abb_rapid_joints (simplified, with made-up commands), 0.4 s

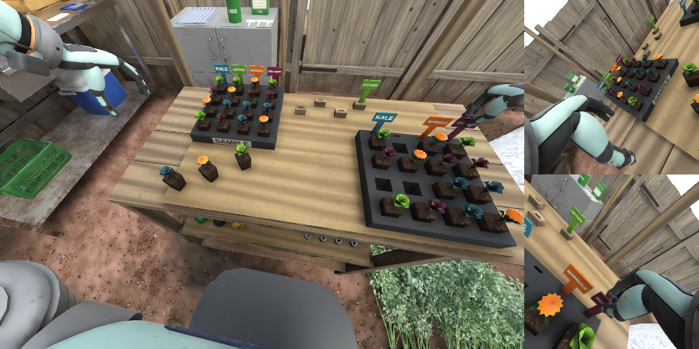R joints 49 76 -16 97 91 -89 53, 589 -407 113, 4 -1 -100, 100 -3 4, 0, tips 13 35 104, 18 46 105, 3 47 106. L joints 81 115 -51 122 124 -71 40, 449 348 204, 0 0 -100, -97 26 0, 63, tips 13 -1 104, 18 -77 105, 3 -77 105. Torso joints 176. Base. Head 10 46. Camera 180 14 417, 52 12 -85, 17 -98 -4
T_ROB_R: MoveAbsJ [49.4,76.3,-16.0,96.6,91.3,-89.0,52.9], v10, fine, tool0;
T_ROB_R: g_MoveTo 0.0;
T_ROB_R: Set_thumb [12.9,35.2,103.9];
T_ROB_R: Set_index [17.7,45.7,104.8];
T_ROB_R: Set_middle [3.0,46.5,105.7];
T_ROB_L: MoveAbsJ [80.7,114.9,-50.9,122.3,123.8,-70.6,40.4], v10, fine, tool0;
T_ROB_L: g_MoveTo 63.3;
T_ROB_L: Set_thumb [13.2,-1.3,104.0];
T_ROB_L: Set_index [17.9,-77.4,105.5];
T_ROB_L: Set_middle [2.9,-77.0,105.0];
Set_torso [175.9];
Set_base [0.0,0.0,0.0];
Set_head [10.1,45.7];

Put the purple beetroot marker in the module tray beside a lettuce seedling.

T_ROB_R: MoveAbsJ [49.0,76.1,-16.0,96.7,90.8,-88.5,52.8], v10, fine, tool0;
T_ROB_R: Set_thumb [13.0,43.1,100.9];
T_ROB_R: Set_index [17.3,38.8,101.9];
T_ROB_R: Set_middle [3.2,43.8,104.7];
T_ROB_L: g_MoveTo 63.7;
T_ROB_L: Set_thumb [13.2,-1.1,104.0];
T_ROB_L: Set_index [17.9,-77.6,105.5];
T_ROB_L: Set_middle [3.0,-77.2,105.0];
Set_base [0.1,-0.1,0.0];
Set_head [10.0,45.6];
